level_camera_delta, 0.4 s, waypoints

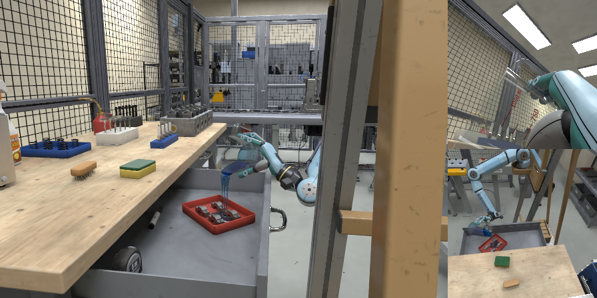R 55 234 971, -89 14 43, 0 -96 29, 96, tips 16 -16 122, 20 108 123, 3 105 125, -13 104 122, -28 103 103. Camera 420, 0 21 98, 100 0 0

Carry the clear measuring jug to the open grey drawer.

R499499497506500497497t501555503i500471505m501486501r500495501l500500500
